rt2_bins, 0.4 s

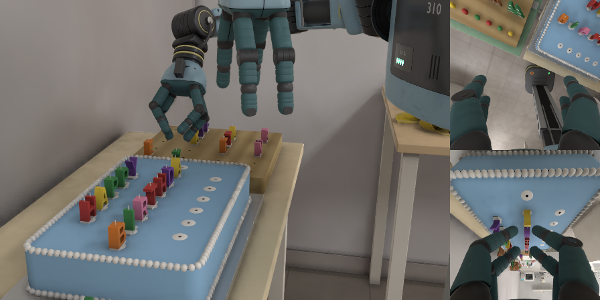R 487 -192 1018, 24 54 -81, -92 40 0, 19, tips 18 -17 130, 19 18 130, -19 15 129, -19 -15 129. L 452 225 1185, 0 0 -100, 0 -100 0, 112, tips 19 66 131, 19 -66 131, -19 -66 131, -19 66 131. Base. Camera 603 815 1314, -19 -93 -31, -98 20 1

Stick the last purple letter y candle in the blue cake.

0 107 53 125 128 128 128 207 128 128 128 128 129 129 128 130 129 128 128 128 128 127 128 128 128 128 0 128 128 128 128 128 128 128 128 128 128 128 128 128 128 128
